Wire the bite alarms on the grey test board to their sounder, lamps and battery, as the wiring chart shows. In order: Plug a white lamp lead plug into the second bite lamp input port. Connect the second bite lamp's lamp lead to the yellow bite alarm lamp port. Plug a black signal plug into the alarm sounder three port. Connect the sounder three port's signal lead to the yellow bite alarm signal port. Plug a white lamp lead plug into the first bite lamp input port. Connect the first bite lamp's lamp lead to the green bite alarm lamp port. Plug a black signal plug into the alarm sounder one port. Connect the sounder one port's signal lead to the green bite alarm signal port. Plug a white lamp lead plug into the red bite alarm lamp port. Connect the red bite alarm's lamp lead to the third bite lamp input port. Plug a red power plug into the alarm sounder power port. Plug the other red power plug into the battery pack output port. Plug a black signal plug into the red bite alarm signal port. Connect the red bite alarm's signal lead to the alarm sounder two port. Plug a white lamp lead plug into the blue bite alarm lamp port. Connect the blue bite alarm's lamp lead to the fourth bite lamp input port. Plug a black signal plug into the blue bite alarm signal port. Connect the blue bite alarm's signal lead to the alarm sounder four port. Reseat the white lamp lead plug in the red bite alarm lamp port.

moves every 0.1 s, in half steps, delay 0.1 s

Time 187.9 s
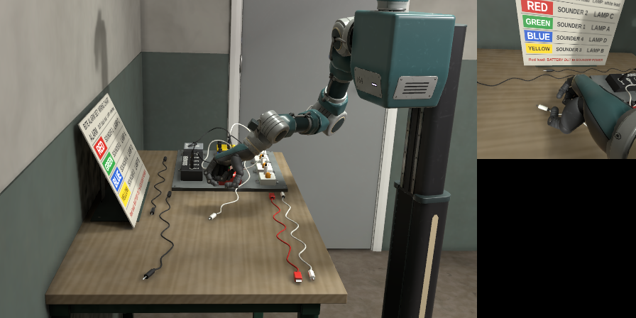C517 R493633613482588457408500539011t518529606i517565608m506544574r490540566l478539559e576595690

R503548497t499500500i500499500m500499500r499500500
R503532497t500503499i500497499m500500499r500500499
R504516499t500499501i500500501m500500501r500500501
hold
R501500499
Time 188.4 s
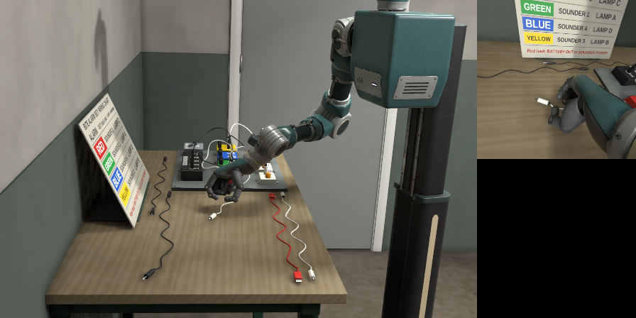C517 R494641613482588457408500539008t518531606i518563607m506544574r490540566l478539559e579596688

hold
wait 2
R492504489
R485512479500498500500
R479524473
R479530473
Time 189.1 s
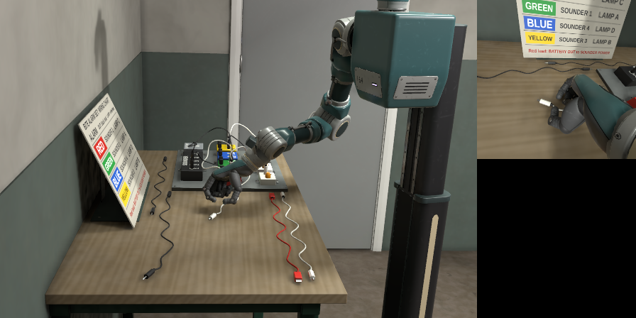C517 R492642611482588457408500538009t518530607i518564608m506544575r490540567l478539559e577598686

R489530480e489510483
R496526490
R500520497
R503516497
hold
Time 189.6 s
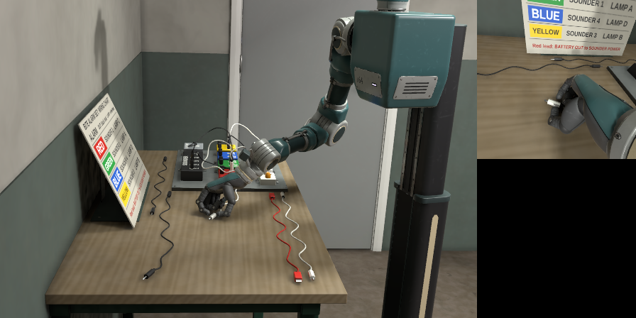C517 R488650607482588456408500538009t518530607i518564608m506544575r490540567l478539559e575601681

hold
Rt500503500i500497500
Rt499505500i500495500
hold
Ri501495500
Rt500502500i501495500
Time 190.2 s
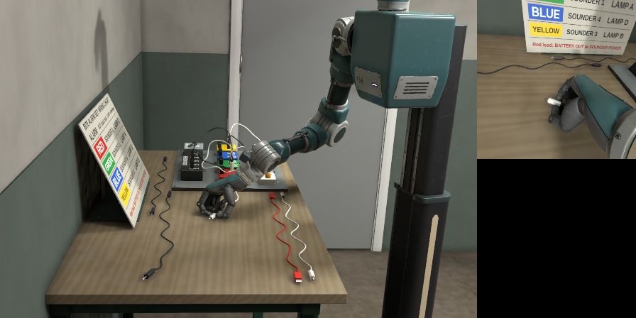C517 R488651607482588456408500538003t518533606i518560608m507544575r490540567l478539559e575601680

Rt500499500i500499500
Rt500500499i500499499m500500499r500500499
Rt500502498i500497498m500500497r500500497l501500498
Rt500504497i500496497
Rt500504498m500500497r500500497l501501497
